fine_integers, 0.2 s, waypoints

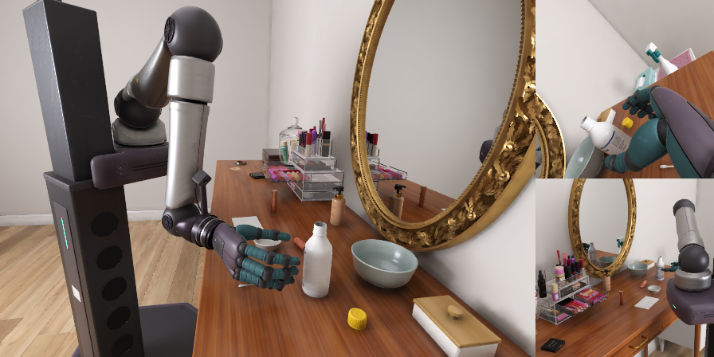R 8 -534 86, 64 -76 -12, -77 -64 0, 76, tips 15 1 124, 21 92 126, 4 92 125, -12 93 122, -27 93 108. Camera -354 -749 328, 78 56 -26, 59 -81 2
781,-53443,8633,18169,-8549,16110,7559,1497,139,12438,2103,9190,12568,403,9205,12538,-1247,9307,12183,-2722,9283,10788

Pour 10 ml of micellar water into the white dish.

1099,-53864,8503,18211,-8548,16108,7358,1504,377,12437,2101,8942,12567,402,8963,12538,-1249,9048,12183,-2731,9106,10829
